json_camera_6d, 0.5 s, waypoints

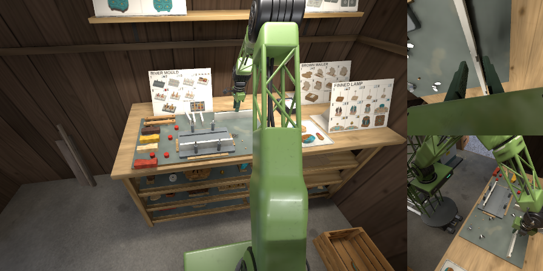R 210 -167 1091, 0 74 67, -15 -66 73, 32. Base. Camera 1534, 0 -74 -67
{"arm": {"position": [0.210, -0.167, 1.091], "rotation": [-0.989, 0.102, -0.111, -0.151, -0.663, 0.733], "gripper": 0.032}, "base": [0.000, 0.000, 0.000]}

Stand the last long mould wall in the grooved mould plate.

{"arm": {"position": [0.209, -0.135, 1.120], "rotation": [-0.989, 0.102, -0.109, -0.149, -0.663, 0.734], "gripper": 0.032}, "base": [0.000, 0.000, 0.000]}
